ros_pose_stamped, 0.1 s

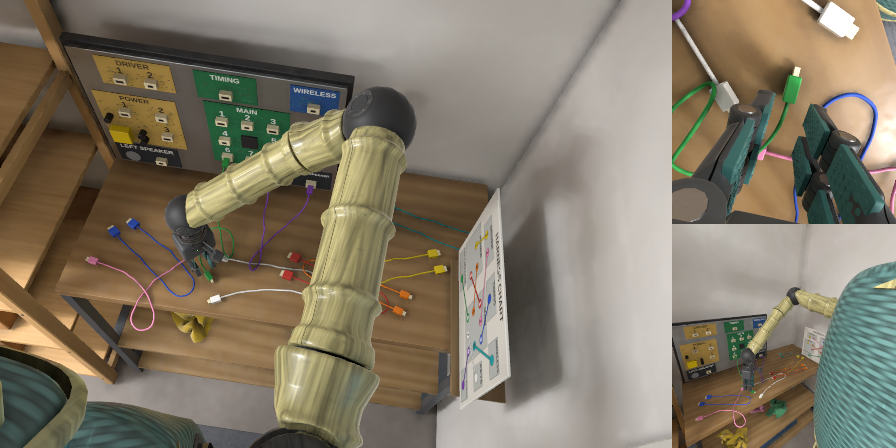R 637 -89 814, 3 1 -100, -42 91 0, 28. Camera 33 -214 1954, 49 -17 -85, -21 -98 8
pose: {position: {x: 0.6373, y: -0.0892, z: 0.8145}, orientation: {x: -0.215, y: 0.976, z: 0.002, w: 0.018}}
gripper: {position: 0.0277}

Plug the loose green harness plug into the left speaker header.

pose: {position: {x: 0.6355, y: -0.0902, z: 0.7996}, orientation: {x: -0.234, y: 0.972, z: 0.005, w: 0.039}}
